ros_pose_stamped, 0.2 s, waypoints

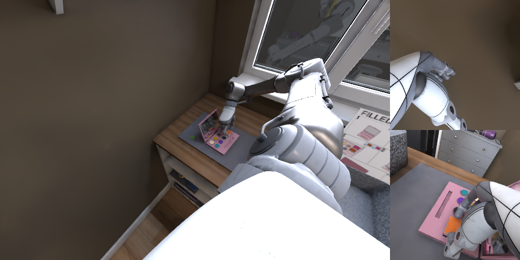R 356 -563 836, -27 -3 -96, -11 99 0, 18, tips 16 27 122, 17 74 124, 7 48 72, -11 45 64. L 451 425 1299, 89 -39 -23, -35 -92 18, 104, tips 9 10 133, 25 -112 135, 6 -113 135, -11 -113 131. Base. Head -44 48. Camera 110 -55 1452, 48 -46 -75, -69 -72 0
right_pose: {position: {x: 0.3557, y: -0.5628, z: 0.8361}, orientation: {x: 0.054, y: -0.989, z: 0.007, w: 0.138}}
right_gripper: {position: 0.0177}
right_thumb: {thumb_x: 0.0158, thumb_y: 0.0268, thumb_z: 0.1222}
right_index: {index_x: 0.0174, index_y: 0.0735, index_z: 0.1238}
right_middle: {middle_x: 0.0071, middle_y: 0.0478, middle_z: 0.0716}
right_ring: {ring_x: -0.0109, ring_y: 0.0451, ring_z: 0.0637}
left_pose: {position: {x: 0.4507, y: 0.4246, z: 1.2988}, orientation: {x: 0.780, y: -0.087, z: 0.592, w: 0.184}}
left_gripper: {position: 0.1037}
left_thumb: {thumb_x: 0.0088, thumb_y: 0.0099, thumb_z: 0.1331}
left_index: {index_x: 0.0249, index_y: -0.1125, index_z: 0.1348}
left_middle: {middle_x: 0.0065, middle_y: -0.1125, middle_z: 0.1353}
left_ring: {ring_x: -0.0114, ring_y: -0.1133, ring_z: 0.1313}
base: {forward: 0.0000, left: 0.0000, turn_left: 0.000}
head: {pan: -0.766, tilt: 0.843}

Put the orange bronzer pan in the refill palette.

right_pose: {position: {x: 0.3557, y: -0.5629, z: 0.8286}, orientation: {x: 0.054, y: -0.989, z: 0.007, w: 0.138}}
right_gripper: {position: 0.0025}
right_thumb: {thumb_x: 0.0158, thumb_y: 0.0306, thumb_z: 0.1214}
right_index: {index_x: 0.0177, index_y: 0.0697, index_z: 0.1227}
right_middle: {middle_x: 0.0072, middle_y: 0.0478, middle_z: 0.0714}
right_ring: {ring_x: -0.0109, ring_y: 0.0454, ring_z: 0.0630}
left_pose: {position: {x: 0.4506, y: 0.4248, z: 1.2987}, orientation: {x: 0.780, y: -0.087, z: 0.592, w: 0.184}}
base: {forward: 0.0002, left: 0.0000, turn_left: 0.000}
head: {pan: -0.752, tilt: 0.839}
